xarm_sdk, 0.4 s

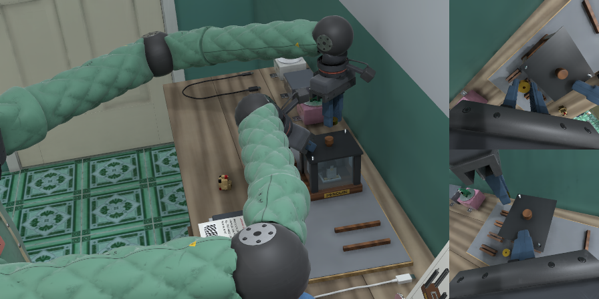R 801 217 917, 60 38 -70, 54 -84 0, 0. L 878 301 928, -1 0 -100, -81 -59 0, 23. Camera 517 -1003 1732, 6 84 -54, 99 -14 -9
right.set_servo_cartesian([800.8, 217.1, 917.5, -180.0, -45.3, 32.8])
right.set_gripper_position(0)
left.set_servo_cartesian([877.6, 300.9, 927.9, 179.8, 0.2, -53.8])
left.set_gripper_position(174)

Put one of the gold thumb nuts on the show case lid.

right.set_servo_cartesian([800.8, 217.2, 915.8, -180.0, -45.1, 32.8])
right.set_gripper_position(3)
left.set_servo_cartesian([899.9, 277.7, 935.8, 180.0, 0.2, -66.5])
left.set_gripper_position(137)
